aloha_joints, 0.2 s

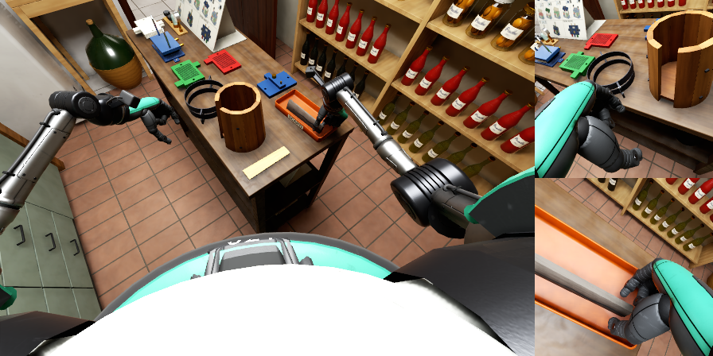R joints 31 20 -26 66 11 -75 76, 558 -270 868, -3 30 -95, 52 -81 -28, 20, tips 16 22 125, 15 71 125, 6 44 73, -10 40 65, -21 39 59. L joints 21 44 -26 97 60 -58 11, 502 202 987, -9 -32 -94, -96 27 1, 37, tips 15 -11 124, 15 -83 125, 6 -43 74, -10 -40 66, -21 -40 59. Torso joints 419. Base. Head -8 62. Camera 66 -9 1459, 46 -7 -89, -14 -99 0
[0.363, 0.768, -0.446, 1.692, 1.054, -1.005, 0.198, 0.38, 0.015, -0.011, 0.124, 0.015, -0.083, 0.125, 0.006, -0.043, 0.074, -0.010, -0.040, 0.066, -0.021, -0.040, 0.059, 0.538, 0.357, -0.447, 1.144, 0.196, -1.310, 1.331, 0.21, 0.016, 0.022, 0.125, 0.015, 0.071, 0.125, 0.006, 0.044, 0.073, -0.010, 0.040, 0.065, -0.021, 0.039, 0.059, 0.419, 0.000, 0.000, 0.000, -0.141, 1.081]

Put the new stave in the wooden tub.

[0.277, 0.790, -0.433, 1.822, 0.940, -0.992, 0.366, 0.39, 0.015, -0.011, 0.124, 0.015, -0.083, 0.125, 0.006, -0.043, 0.075, -0.010, -0.040, 0.066, -0.021, -0.039, 0.060, 0.536, 0.363, -0.443, 1.161, 0.199, -1.322, 1.330, 0.21, 0.016, 0.022, 0.125, 0.015, 0.071, 0.125, 0.006, 0.044, 0.074, -0.010, 0.040, 0.066, -0.021, 0.040, 0.058, 0.419, 0.000, 0.000, 0.000, -0.142, 1.081]
